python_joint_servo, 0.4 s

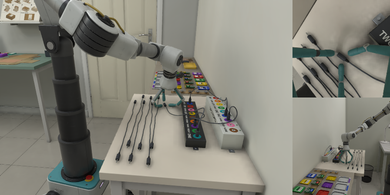R joints 53 15 -91 86 69 -61 136, 459 124 -12, -14 33 -93, 37 -86 -36, 36, tips 0 -24 167, 21 12 167, -21 12 167. Torso joints 514. Base. Camera 611 -817 426, -24 90 -38, 97 25 0
arm.servo_j([0.923, 0.269, -1.597, 1.501, 1.197, -1.070, 2.382])
arm.gripper.move(0.036)
arm.move_thumb(0.000, -0.024, 0.167)
arm.move_index(0.021, 0.012, 0.167)
arm.move_middle(-0.021, 0.012, 0.167)
torso.move(0.514)
base.move(0.000, 0.000, 0.000)

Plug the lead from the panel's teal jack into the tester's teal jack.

arm.servo_j([0.916, 0.261, -1.599, 1.485, 1.191, -1.063, 2.378])
arm.gripper.move(0.023)
arm.move_thumb(0.000, -0.018, 0.168)
arm.move_index(0.015, 0.009, 0.168)
arm.move_middle(-0.015, 0.009, 0.168)
